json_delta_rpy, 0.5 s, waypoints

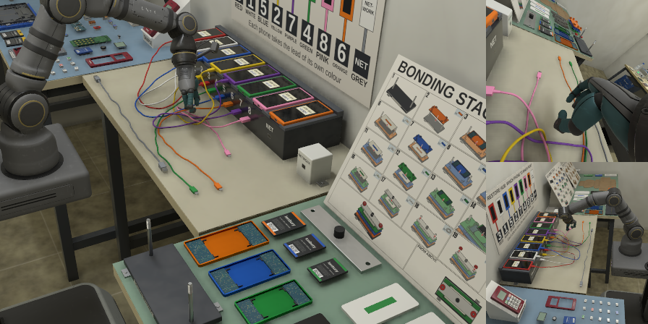R 475 -71 75, 19 -9 -98, -59 -81 -4, 11, tips 15 23 90, 14 56 91, 5 36 62. Base. Camera -89 -1355 802, 41 74 -54, 88 -47 2

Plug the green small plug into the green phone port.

{"arm": {"position": {"x": -88.7, "y": -167.2, "z": -37.8}, "rotation": {"roll": 0.2, "pitch": -0.1, "yaw": -35.7}, "thumb": {"thumb_x": 0.1, "thumb_y": -0.5, "thumb_z": -0.2}, "index": {"index_x": -0.3, "index_y": 0.0, "index_z": 0.3}, "middle": {"middle_x": 0.0, "middle_y": 0.0, "middle_z": 0.3}}, "base": {"forward": 0.1, "left": 0.1, "turn_left": 0.0}}
